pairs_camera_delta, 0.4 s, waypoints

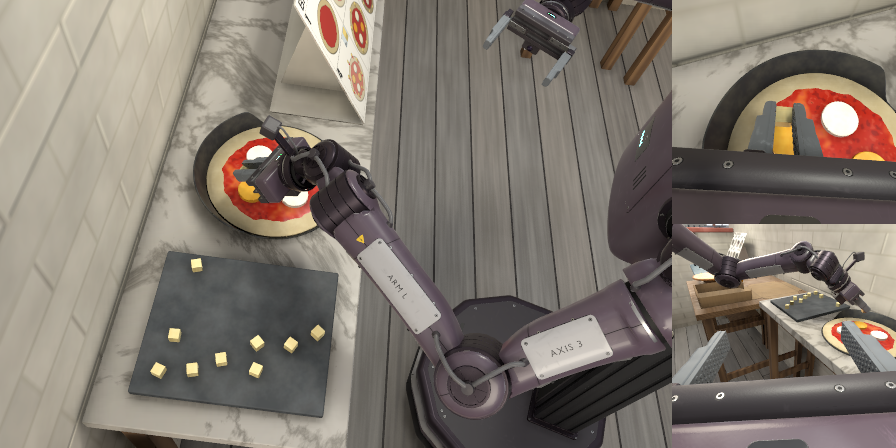R 318 -286 1029, -58 70 -42, -80 -58 15, 110. L -155 -91 1014, -72 -5 70, 52 -70 49, 15. Base. Camera 905, 9 -52 -85

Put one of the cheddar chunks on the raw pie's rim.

R: position x=+0 y=+0 z=+0 rotation rx=+0.1 ry=-0.1 rz=+0.0 | L: position x=-15 y=-77 z=+62 rotation rx=-1.4 ry=+8.3 rz=+14.0 grip=-3 | base forward=+0 left=+0 turn_left=+0.0
